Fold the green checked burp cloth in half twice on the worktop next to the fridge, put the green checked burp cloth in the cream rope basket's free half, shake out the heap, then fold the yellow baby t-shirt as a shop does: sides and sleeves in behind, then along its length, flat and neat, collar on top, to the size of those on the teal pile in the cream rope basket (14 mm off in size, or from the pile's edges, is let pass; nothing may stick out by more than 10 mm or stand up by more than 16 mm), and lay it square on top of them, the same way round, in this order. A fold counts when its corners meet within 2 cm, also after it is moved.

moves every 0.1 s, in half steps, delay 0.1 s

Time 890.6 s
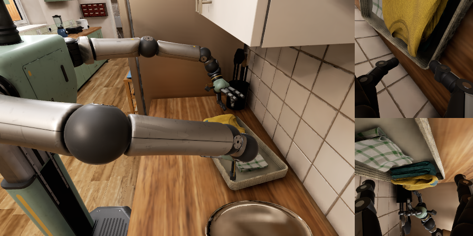C533 R545626382509571570401500512127t500425645i523602629m500574647r477603629e466543308 L561621464533573441464568564049t500535645i523397629m500467647r477398629e460549487

R498498498500500500500
R498498500
hold
hold
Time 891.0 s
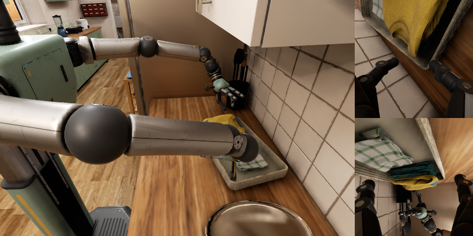C533 R545626382508571570401500512127t500425645i523602629m500574647r477603629e466543308 L561621464533573441464568564049t500535645i523397629m500467647r477398629e460549487

hold
L491494495502500498500t500503500m500497500
L487492493506500497500t500506500m500493500
L483490490508498497500t500509500m500490500
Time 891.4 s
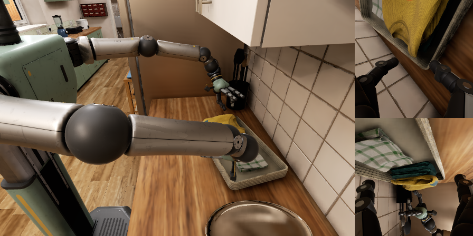C533 R546626382508571570401500512127t500425645i523602629m500574647r477603629e466543308 L561621463534574441465568565051t500535645i523397629m500466647r477398629e460549488

L478488486512498497500t500511500m500489500
L476482482515500494500t500513500m500488500
L471478477519500494500t500513500m500488500
L469482473521500494500t500512500m500489500
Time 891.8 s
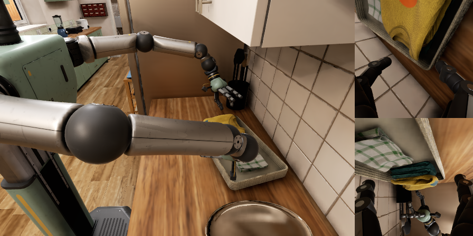C533 R545626382508571570401500512127t500425645i523602629m500574647r477603629e466543308 L557618461537578449466562571076t500547645i523397629m500454647r477398629e455545497

L469482473521500494500m500493499
L467486473521500494500
L469486473523500491500
L469490473523500491500
